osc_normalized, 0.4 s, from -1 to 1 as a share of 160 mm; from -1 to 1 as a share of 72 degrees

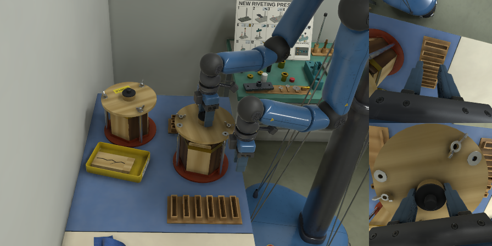R 453 139 224, 0 0 -100, -40 92 0, 52. L 329 338 216, 0 -1 -100, -18 98 -1, 30. Base. Camera 448 1275 1149, 5 -76 -64, -99 -11 5

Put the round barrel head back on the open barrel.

[0.001, -0.001, -0.061, 0.000, 0.000, 0.000, 0.10, 0.000, 0.000, 0.000, 0.000, 0.000, 0.000, 0.35, 0.000, 0.000, 0.000]
